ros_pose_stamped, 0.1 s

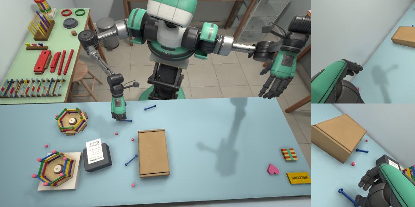R 553 -123 95, -1 0 -100, 93 37 0, 17, tips 15 31 124, 21 63 125, 4 63 125, -12 63 121, -28 66 109. L 359 458 400, 1 0 -100, -100 0 -1, 96, tips 15 12 123, 21 -106 124, 4 -106 125, -13 -107 122, -28 -104 102. Base. Camera 858 152 912, -46 -14 -88, -31 95 1
right_pose: {position: {x: 0.5531, y: -0.1231, z: 0.0951}, orientation: {x: -0.559, y: -0.829, z: 0.001, w: 0.003}}
right_gripper: {position: 0.0170}
right_thumb: {thumb_x: 0.0148, thumb_y: 0.0307, thumb_z: 0.1243}
right_index: {index_x: 0.0209, index_y: 0.0626, index_z: 0.1253}
right_middle: {middle_x: 0.0044, middle_y: 0.0627, middle_z: 0.1249}
right_ring: {ring_x: -0.0125, ring_y: 0.0629, ring_z: 0.1211}
right_little: {little_x: -0.0276, little_y: 0.0656, little_z: 0.1088}
left_pose: {position: {x: 0.3591, y: 0.4581, z: 0.3998}, orientation: {x: -0.707, y: 0.707, z: -0.005, w: 0.003}}
left_gripper: {position: 0.0960}
left_thumb: {thumb_x: 0.0151, thumb_y: 0.0120, thumb_z: 0.1231}
left_index: {index_x: 0.0211, index_y: -0.1057, index_z: 0.1242}
left_middle: {middle_x: 0.0040, middle_y: -0.1062, middle_z: 0.1253}
left_ring: {ring_x: -0.0125, ring_y: -0.1069, ring_z: 0.1216}
left_little: {little_x: -0.0281, little_y: -0.1044, little_z: 0.1022}
base: {forward: 0.0000, left: 0.0000, turn_left: 0.000}

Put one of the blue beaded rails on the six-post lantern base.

right_pose: {position: {x: 0.5533, y: -0.1230, z: 0.0577}, orientation: {x: -0.559, y: -0.829, z: 0.001, w: 0.003}}
right_gripper: {position: 0.0165}
right_thumb: {thumb_x: 0.0151, thumb_y: 0.0310, thumb_z: 0.1243}
right_index: {index_x: 0.0209, index_y: 0.0628, index_z: 0.1253}
right_middle: {middle_x: 0.0044, middle_y: 0.0622, middle_z: 0.1250}
right_ring: {ring_x: -0.0125, ring_y: 0.0630, ring_z: 0.1210}
left_pose: {position: {x: 0.3593, y: 0.4579, z: 0.3998}, orientation: {x: -0.707, y: 0.707, z: -0.005, w: 0.003}}
